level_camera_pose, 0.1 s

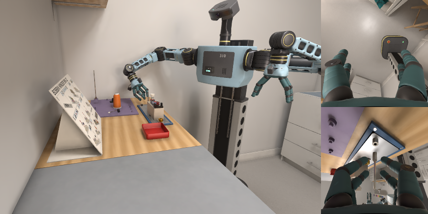R -110 330 1321, 51 78 -37, 58 1 81, 27, tips 19 -22 131, 19 21 131, -19 21 131, -19 -21 131. L 468 187 805, 0 100 0, -71 0 70, 112, tips 19 66 131, 19 -66 131, -19 -66 131, -19 66 131. Base. Camera 406, 1 29 96, 100 -2 0
R472583580551578463558501581027t500500500i500500500m500500500r500500500 L617547451500600500429500570112t500500500i500500500m500500500r500500500 B500500500

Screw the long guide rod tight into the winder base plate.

R472582581551578463558501581026i500500501m500499500
